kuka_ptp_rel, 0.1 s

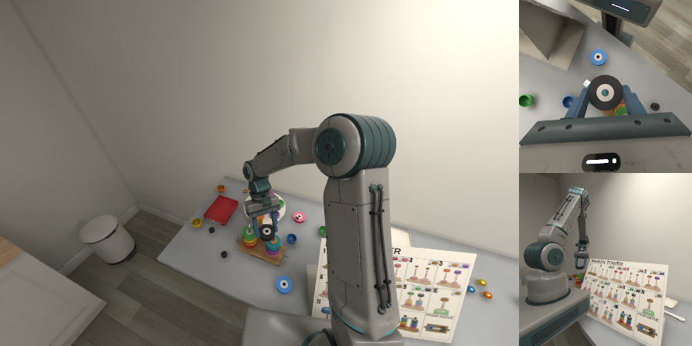R joints -9 32 27 108 -11 70 13, 390 188 187, -41 -21 -89, -47 88 1, 56. Torso joints 609. Base. Camera 7 161 780, 75 10 -65, 13 -99 0

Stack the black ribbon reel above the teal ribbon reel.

PTP_REL {A1 0.46, A2 0.23, A3 -0.50, A4 -0.03, A5 -0.15, A6 -0.23, A7 -0.14}
GRIP(45.8)
